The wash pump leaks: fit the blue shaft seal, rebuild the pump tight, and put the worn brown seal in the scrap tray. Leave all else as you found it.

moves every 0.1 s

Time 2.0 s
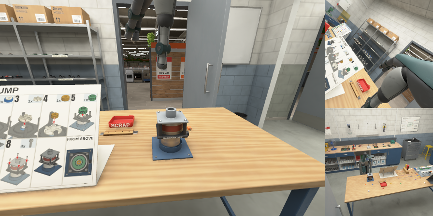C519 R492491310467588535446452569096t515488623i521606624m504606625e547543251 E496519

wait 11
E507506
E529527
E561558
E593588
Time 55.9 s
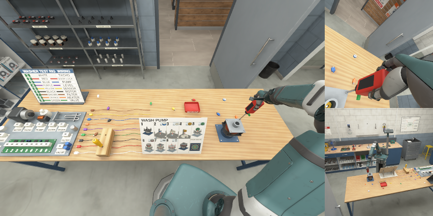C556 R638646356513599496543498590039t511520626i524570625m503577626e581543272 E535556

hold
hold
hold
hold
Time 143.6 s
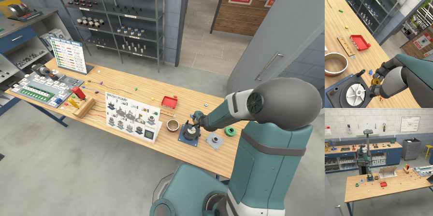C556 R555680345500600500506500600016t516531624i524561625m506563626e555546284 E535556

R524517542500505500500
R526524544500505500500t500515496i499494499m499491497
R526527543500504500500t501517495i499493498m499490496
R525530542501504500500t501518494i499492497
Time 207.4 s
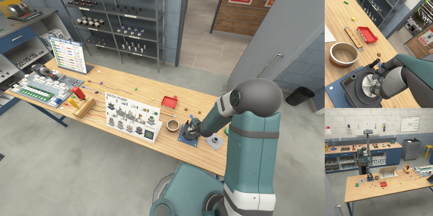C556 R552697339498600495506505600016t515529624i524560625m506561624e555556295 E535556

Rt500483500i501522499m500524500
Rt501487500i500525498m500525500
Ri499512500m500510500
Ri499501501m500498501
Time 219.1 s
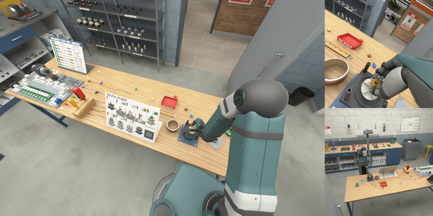C556 R552693339478597509536500593019t514528625i524562625m506563625e556555294 E535556

Rt500495500i499505500m500505500
Rt501484500i500518500m500517500
Rt501474500i500529500m500528500
Rt501469500i500531501m500531501
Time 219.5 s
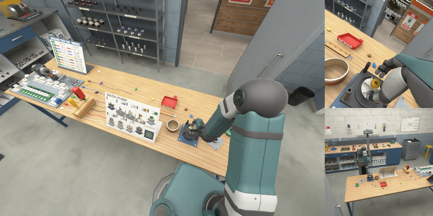C556 R552693339478597509536500593060t514509625i523584626m506585625e556556294 E535556

Ri500520500m500522500
Ri500511499
hold
hold
hold
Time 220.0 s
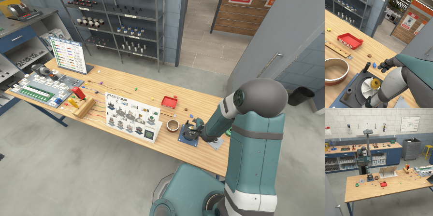C556 R552693339478597509536500593094t515492624i523601625m506601625e556556294 E535556

hold
R500499500
R500496500
R500493500
R500490502500497498500
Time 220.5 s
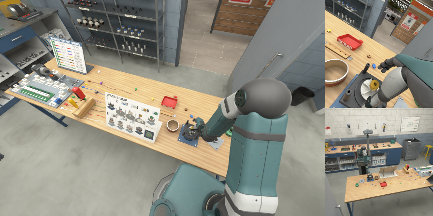C556 R552691339478597509536500593094t515492624i523601625m506601625e556554293 E535556

R500489505499493495500
R499491509499489492500
R499495511499487490500
R498499512498485490500
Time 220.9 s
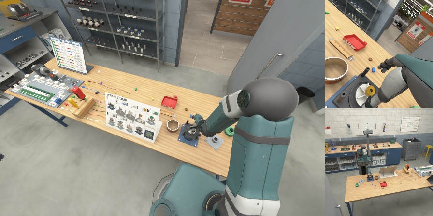C556 R553688343489599505520498598094t515492624i523601625m506601625e555552290 E535556

R498502512497486490500
R499507510498488492500
R499510507498492494500
R500512503499496497500
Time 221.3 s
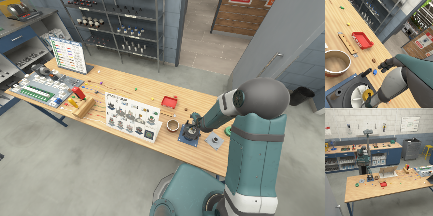C556 R552691347499600500504500600094t515492624i523601625m506601625e554554293 E535556

R500511501500498499500
R500507499
R500502500500500500500
R500500500
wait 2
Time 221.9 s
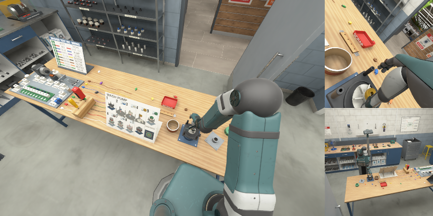C556 R552694347500600500503500600094t515492624i523601625m506601625e554556295 E535556

hold
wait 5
R495500507500499500500
R491500514500498500500
R490500514500498500500
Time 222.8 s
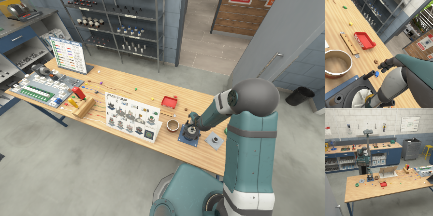C556 R550694350500600500501500600096t514488623i523601625m506601625e553557296 E535556

R492500513500498500500t501503501
R497500512t501507502
R501500512t499508502
R506500511501501500500t497509502
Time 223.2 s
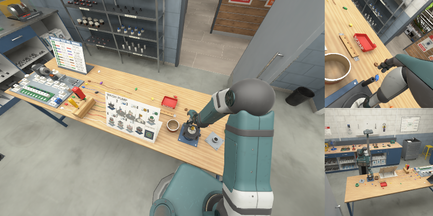C556 R549694354500600500501500600096t520490624i523601625m506601625e553558297 E535556

R509500509501502500500t495508501
R511500505500502500500t492506501
R512500500500502500500t490503500
R511500496500502500500t493499500
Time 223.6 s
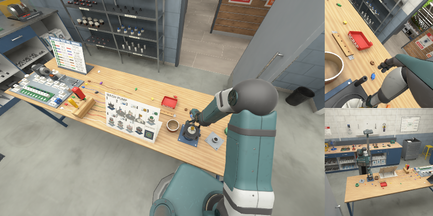C556 R554694356500600500505500600087t514499625i523601625m506601625e555559297 E535556

R509500492500502500500t496497499
R506500490t497495499
R503501488t498492498
R498501488t500491498
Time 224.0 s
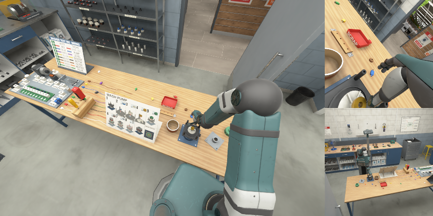C556 R556694353500600500506500600087t510499625i523601625m506601625e556558296 E535556

R494500489500499500500t503490498
R491500491500498500500t506490498
R489500495500497500500t507492498
R488500500500497500500t509496499
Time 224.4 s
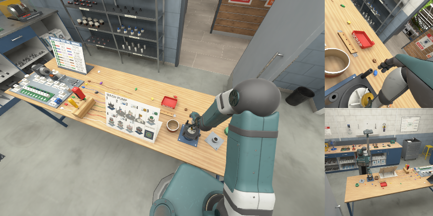C556 R552694350500600500502500600096t511487622i523601625m506601625e554557296 E535556

R488500504500498500500t509500501
R491500508500498500500t507503502
R494500510t503505502
R498500511t500506502
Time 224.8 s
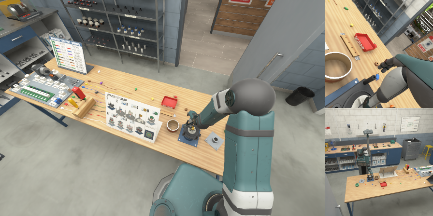C556 R549694353500600500500500600096t520488623i523601625m506601625e553558296 E535556

R502500511500501500500t499506502
R507500509500502500500t497505501
R510500506500502500500t495505501
R512500503500502500500t492504501
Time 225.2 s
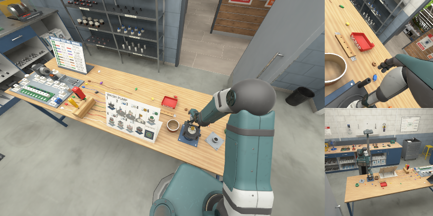C556 R552694356500600500503500600092t526493625i523601625m506601625e554559297 E535556

R512501499500502500500t489503501
R511501494500502500500t487500500
R508500491t490497498
R504500489500501500500t493494498
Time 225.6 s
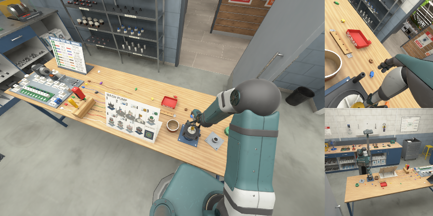C556 R556694354500600500506500600087t512499626i523601625m506601625e556558297 E535556

R501501487500500500500t495492497
R497500489t501493498
R493500490500498500500t503494499
R490500493500497500500t506494499
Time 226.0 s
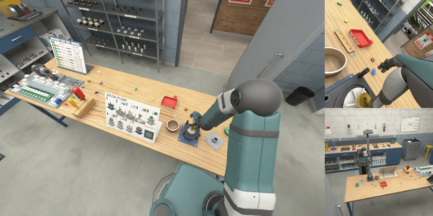C556 R554694350500600500505500600094t506492623i523601625m506601625e555557296 E535556

R488500496500497500500t509495500
R488500501500498500500t511498501
R489500506500498500500t510502502
R492500509t508505502
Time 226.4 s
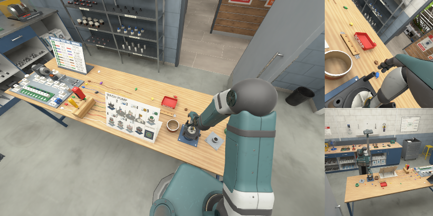C556 R550694351500600500501500600096t516485622i523601625m506601625e553557296 E535556

R495500511500499500500t506507503
R499500512t502508503
R503500511500501500500t499506502
R507500508500502500500t497505501
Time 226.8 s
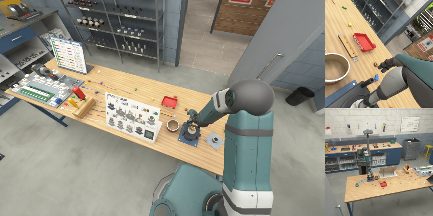C556 R550694355500600500501500600092t521493625i523601625m506601625e553558297 E535556

R510500505500502500500t496503500
R512500502501503500500t494501500
R513501498501503500500t492499499
R511501494500502500500t491497499
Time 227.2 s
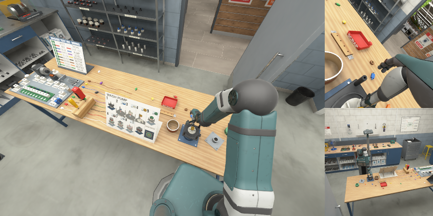C556 R555694356500600500506500600087t518499626i523601625m506601625e555559297 E535556

R507501490t493495498
R503500488t495492498
R501500487500500500500t497490498
R497500488t501489498
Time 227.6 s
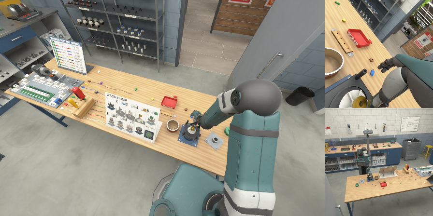C556 R556694352500600500506500600090t509496625i523601625m506601625e556558296 E535556

R492500489500499500500t504490498
R489500493500497500500t507492498
R488500497500497500500t509496500
R488500502500497500500t510500501
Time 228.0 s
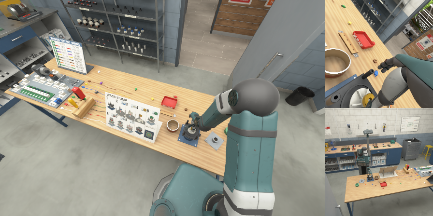C556 R551694350500600500502500600096t513486622i523601625m506601625e554557296 E535556

R490500506t508503502
R493500509500499500500t505505502
R496500511500499500500t503507502
R500500511500500500500t500506502
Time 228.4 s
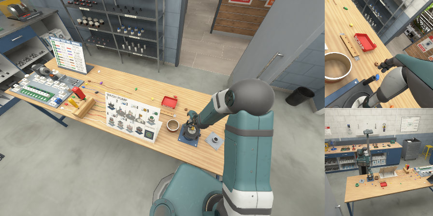C556 R549694353500600500500500600096t521489624i523601625m506601625e553558297 E535556

R504500510500501500500t498506502
R508500508500502500500t496505501
R511501505500502500500t494504500
R512501500500502500500t492503500
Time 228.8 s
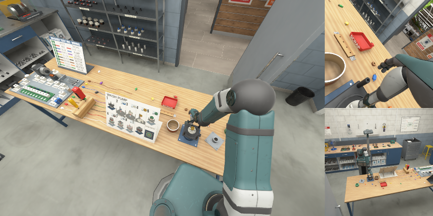C556 R553695357500600500503500600089t521497625i523601625m506601625e554559297 E535556

R512501496500502500500t490499499
R509500493500502500500t493496499
R506500490t495494499
R503500488t496492498
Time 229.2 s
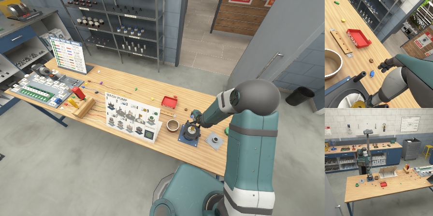C556 R556695354500600500506500600086t513500626i523601625m506601625e556559297 E535556

R500500487t499491498
R499500491t502491498
Rt504491498
Rt506493498
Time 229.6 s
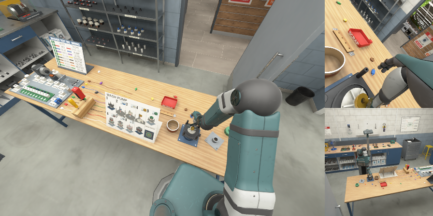C556 R556695351500600500506500600094t509492623i523601625m506601625e556558296 E535556

Rt507495499
Rt508496500
Rt509498500
Rt509500501
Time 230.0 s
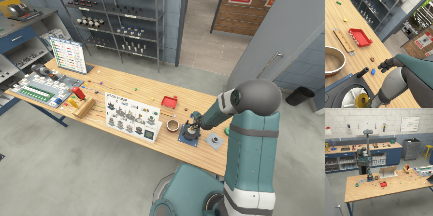C556 R556695351500600500505500600096t511487622i523601625m506601625e556558296 E535556

Rt509502501
Rt509504502
Rt510505502
R498500498t510506502
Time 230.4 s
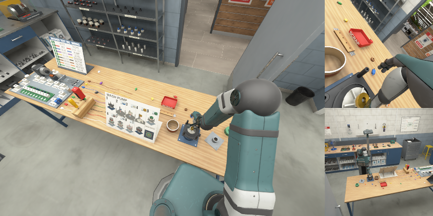C556 R555695351500600500505500600096t512487623i523601625m506601625e556558297 E535556

R495499496500500500500t511507502
R491499496500499500500t512508502
R489500499500498500500t511509503
R489500504501498500500t508509503
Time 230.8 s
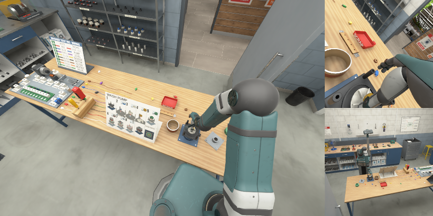C556 R551695350500600500502500600095t522491624i523601625m506601625e554557296 E535556

R491500507501498500500t503508502
R493500509t499506501
R496500510500499500500t498502500
R500500510500500500500t493497499
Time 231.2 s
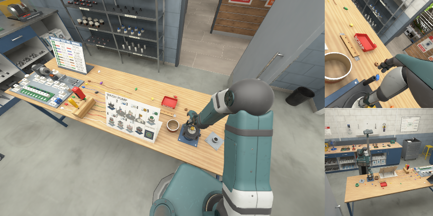C556 R549695353500600500500500600088t523498626i523601625m506601625e552558297 E535556

R504500509500501500500t493495499
R508500508500502500500t494495499
R511500505500503500500t495497499
R512500501t492498499
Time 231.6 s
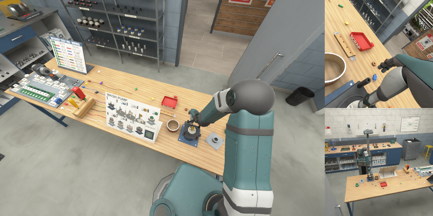C556 R552695356500600500503500600091t522495625i523601625m506601625e554559297 E535556

R512500497500502500500t490497499
R510500493500502500500t490495498
R507500489t493493498
R503501487t494491497
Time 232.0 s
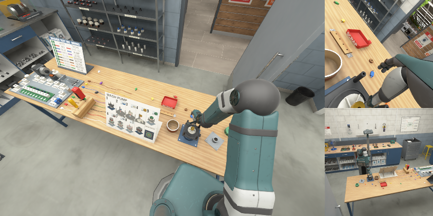C556 R556695354500600500506500600089t510497625i523601625m506601625e556559297 E535556

R500501486t498490497
R496500488t502492498
R492500490499498500500t504494499
R489500494500498500500t507496500
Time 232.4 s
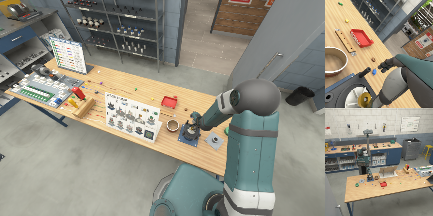C556 R554695350500600500504500600096t508488622i523601625m506601625e555558296 E535556

R487500498500497500500t509498500
R488500503500497500500t509501501
R490500507500498500500t508504502
R493500509t505506502
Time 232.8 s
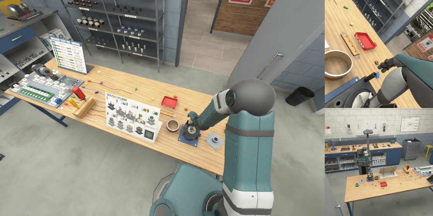C556 R549695351500600500500500600096t517486622i523601625m506601625e553558297 E535556

R496500511t503507502
R501500511t500507502
R505500509500501500500t498505502
R509500507500502500500t496504501
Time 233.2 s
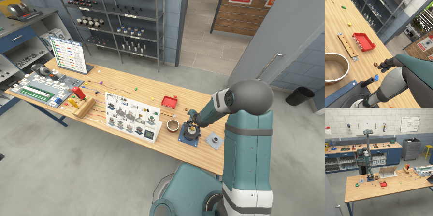C556 R550695355500600500502500600094t523492624i523601625m506601625e553559297 E535556

R511500504500502500500t494504501
R512500501500502500500t490503500
R512500497500502500500t488500500
R509500493t490497498
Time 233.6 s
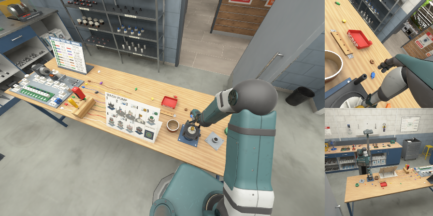C556 R555695356500600500506500600087t515499626i523601625m506601625e555559297 E535556

R506500490500501500500t494495498
R503501491t496493498
Rt499491498
R501500498500500500500t502492498
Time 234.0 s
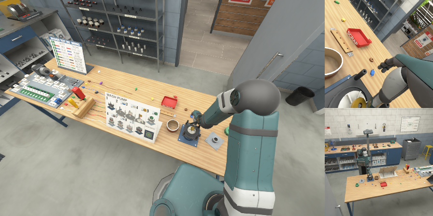C556 R556695353500600500506500600090t509496624i523601625m506601625e556559297 E535556

Rt504492499
Rt505493499
Rt506493499
Rt507494499
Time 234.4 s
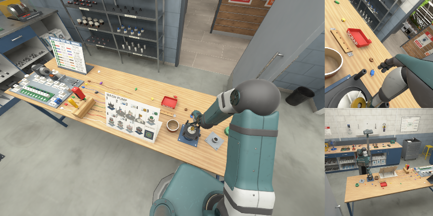C556 R556695353500600500506500600093t510493624i523601625m506601625e556559297 E535556

R500500497t508494499
R499499495t509495499
R499499493t510495499
R499499493t511495499
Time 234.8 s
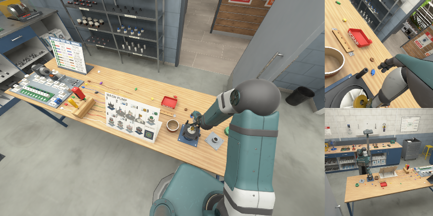C556 R556695352500600500506500600094t510492624i523601625m506601625e556558297 E535556

R498499494500500500500t512496500
R497499496500500500500t513498500
R497499497500500500500t512502501
R497500497500500500500t510505502
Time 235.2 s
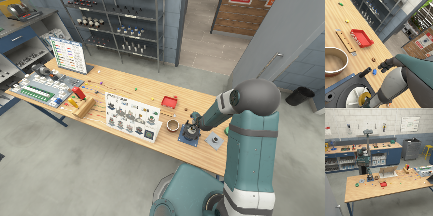C556 R554695350500600500504500600096t519485622i523601625m506601625e555558296 E535556

R496500498500499500500t507507502
R496500500t504508502
R495500501500499500500t500508502
R495500501t498507502
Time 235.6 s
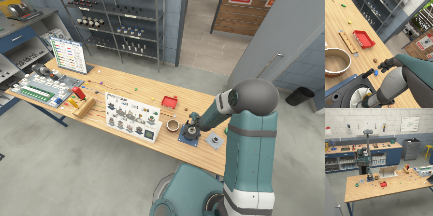C556 R552695349500600500503500600095t523490624i523601625m506601625e554558296 E535556

R495500501500499500500t497506502
R495500502500499500500t496506501
R495500504500499500500t494506501
R495500505t494506501
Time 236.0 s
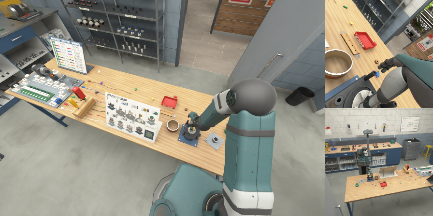C556 R550695350500600500501500600094t519492624i523601625m506601625e553558297 E535556

R495500506500499500500t494506501
R496499506t494506501
R498499506
R499500507t494506501
